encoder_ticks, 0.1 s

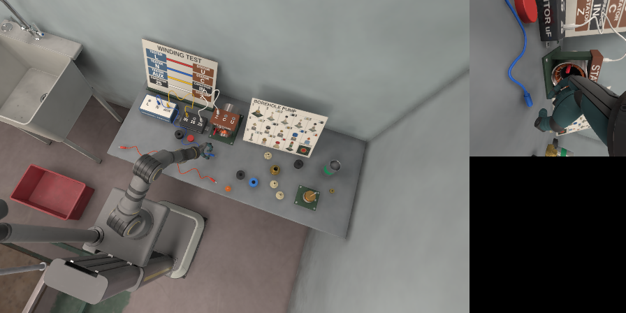R joints 16 48 5 110 42 -36 -77, 528 -175 42, 2 -64 -77, 100 4 0, 14, tips 14 21 91, 14 58 92, 5 36 62. Torso joints 596. Base. Camera 127 -429 1416, 30 9 -95, 34 -94 2
2228,2589,2109,3302,2526,1642,1173,14,14,21,91,14,58,92,5,36,62,596,0,0,2048

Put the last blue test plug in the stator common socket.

2236,2604,2113,3297,2496,1638,1186,14,14,21,91,14,58,92,5,36,63,596,0,0,2048
